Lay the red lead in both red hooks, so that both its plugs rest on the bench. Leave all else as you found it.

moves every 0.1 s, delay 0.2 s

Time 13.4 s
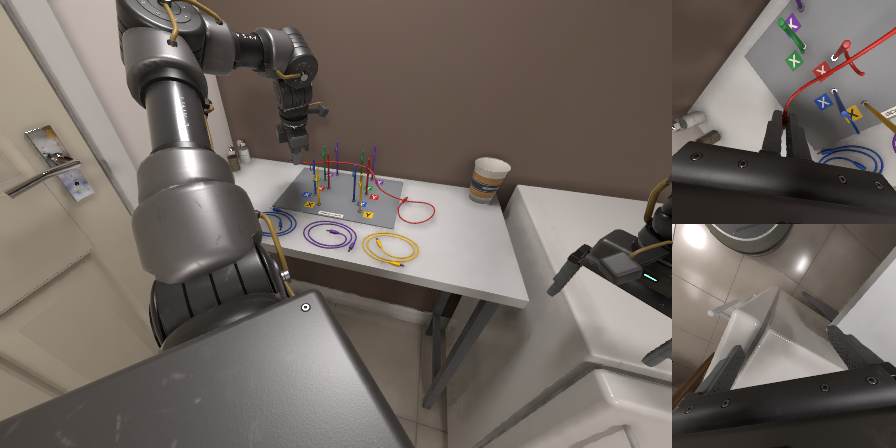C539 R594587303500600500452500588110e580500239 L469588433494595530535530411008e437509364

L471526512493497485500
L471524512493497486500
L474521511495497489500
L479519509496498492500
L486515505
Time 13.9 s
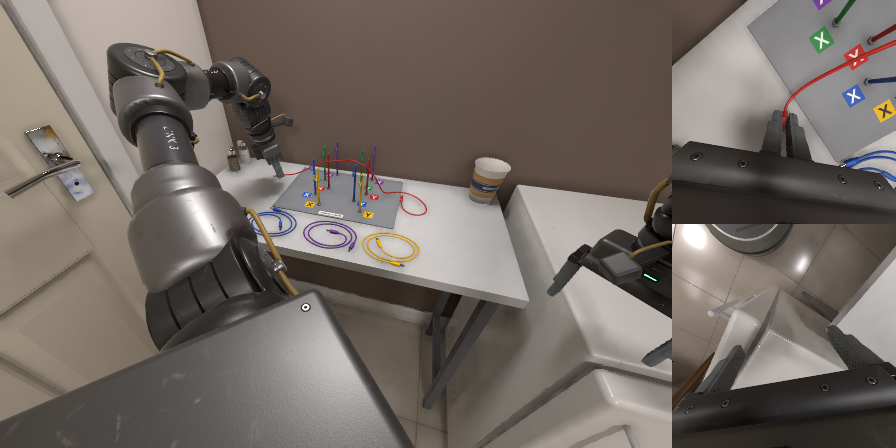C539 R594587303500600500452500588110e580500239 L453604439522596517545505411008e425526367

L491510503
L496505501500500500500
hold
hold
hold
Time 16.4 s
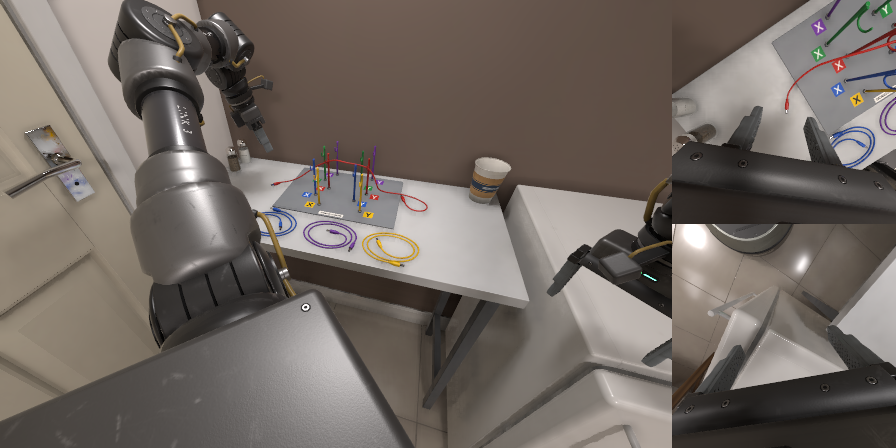C539 R594587303500600500452500588110e580500239 L448577442527595515547500412063e434512365

L500485499
L500496500
hold
hold
hold
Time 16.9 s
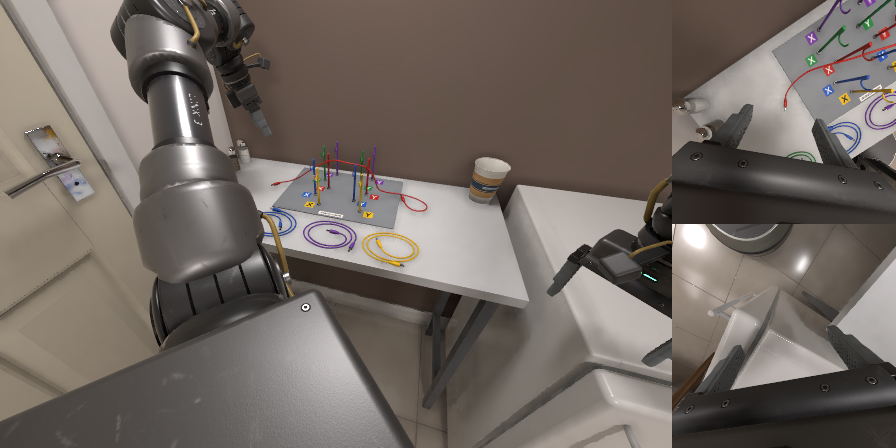C539 R594587303500600500452500588110e580500239 L448567442527595514547500412080e441505364

hold
hold
hold
hold
hold
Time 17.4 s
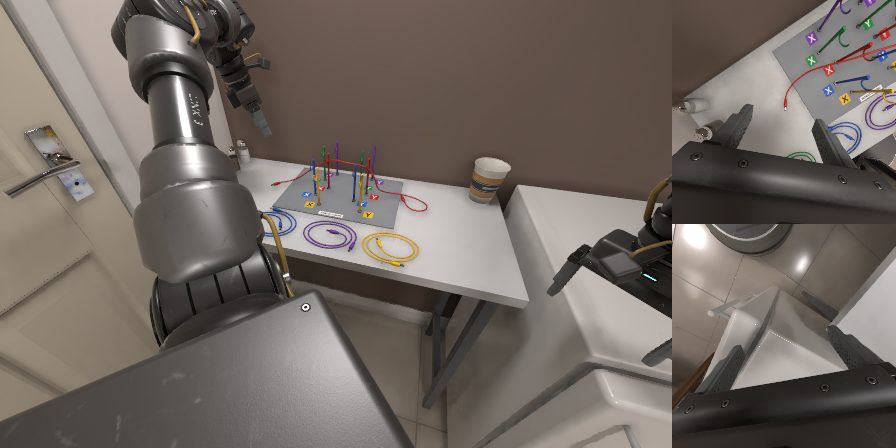C539 R594587303500600500452500588110e580500239 L448567442527595515547500412080e440505364

hold
hold
hold
hold
hold
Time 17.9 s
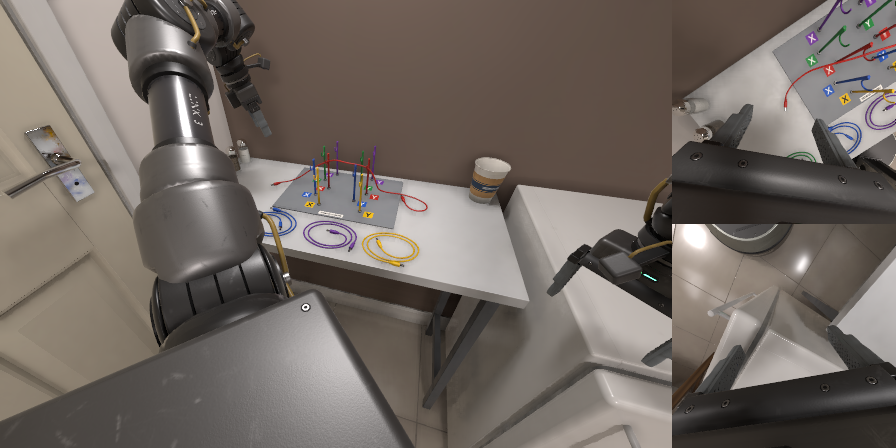C539 R594587303500600500452500588110e580500239 L448567442527595515547500412080e440505364

done
